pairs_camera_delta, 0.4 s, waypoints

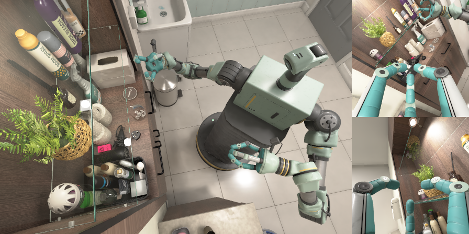R -127 -209 748, -30 35 -89, -78 44 44, 49, tips 0 -33 133, 28 16 133, -28 16 133. L 213 130 684, -93 -26 27, 37 -78 51, 18, tips 0 17 146, 15 -8 147, -15 -8 147. Camera 1912, -1 -35 -94

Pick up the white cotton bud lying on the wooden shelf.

R: position x=+5 y=+20 z=+26 rotation rx=+22.0 ry=-8.1 rz=+10.4 grip=+1 thumb thumb_x=+0 thumb_y=+1 thumb_z=+0 index index_x=+0 index_y=+0 index_z=+0 middle middle_x=+0 middle_y=+0 middle_z=+0 | L: position x=-7 y=-7 z=+8 rotation rx=-2.3 ry=+0.1 rz=+1.2 grip=+1 thumb thumb_x=+0 thumb_y=+0 thumb_z=+0 index index_x=+1 index_y=+0 index_z=+0 middle middle_x=-1 middle_y=+0 middle_z=+0
